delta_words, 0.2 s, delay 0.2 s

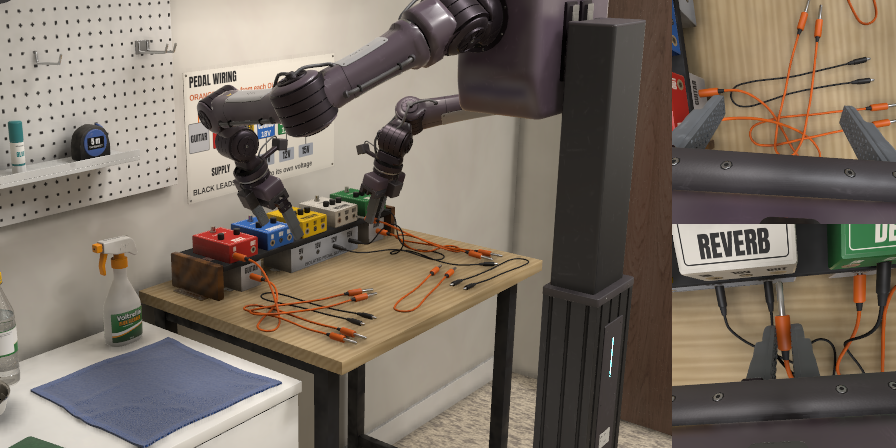R 93 643 2239, -23 95 19, 64 0 77, 13. L -112 557 1872, 37 88 29, 62 0 -78, 110. Base. Camera 741, 0 28 96, 100 -1 0

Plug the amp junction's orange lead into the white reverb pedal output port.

R left 12 away 8 cw 1 close 13 L right 0 B500500500
